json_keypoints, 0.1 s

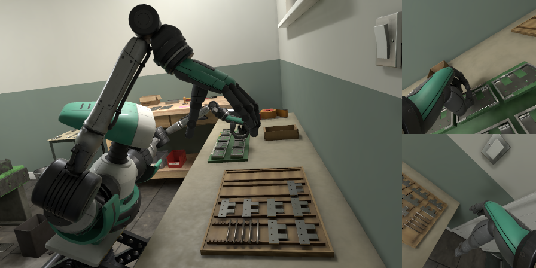R 554 -350 1174, -1 0 -100, 100 0 -1, 96, tips 15 -12 123, 21 106 124, 4 106 125, -13 107 122, -28 104 102. L 543 526 896, 15 -19 -97, -99 3 -16, 0, tips 18 -40 106, 19 -55 108, 7 -44 64, -10 -42 58, -22 -41 53. Base. Camera 621 -866 1304, -19 95 -25, 98 17 -13
{"right": {"points": [555.0, -350.3, 1294.2, 495.9, -350.1, 1174.8, 611.9, -350.0, 1173.7], "thumb": [15.0, -12.0, 123.1], "index": [21.1, 105.6, 124.2], "middle": [4.0, 106.3, 125.3], "ring": [-12.5, 106.7, 121.6], "little": [-28.1, 104.4, 102.2]}, "left": {"points": [524.7, 548.3, 1012.7, 532.7, 526.3, 894.6, 552.5, 525.7, 897.7], "thumb": [17.8, -39.6, 106.3], "index": [19.0, -54.7, 107.9], "middle": [6.8, -44.2, 64.5], "ring": [-9.9, -41.9, 57.7], "little": [-21.8, -41.0, 52.7]}, "base": [0.0, 0.0, 0.000]}

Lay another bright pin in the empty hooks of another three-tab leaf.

{"right": {"points": [555.1, -350.6, 1294.1, 496.0, -350.3, 1174.6, 612.0, -350.3, 1173.5]}, "left": {"points": [525.4, 552.2, 1010.1, 533.2, 530.1, 892.0, 553.0, 529.5, 895.1], "thumb": [17.9, -42.6, 104.7], "index": [19.5, -51.4, 106.1], "middle": [6.8, -44.2, 64.4], "ring": [-10.0, -41.3, 58.2], "little": [-21.5, -41.0, 52.7]}}
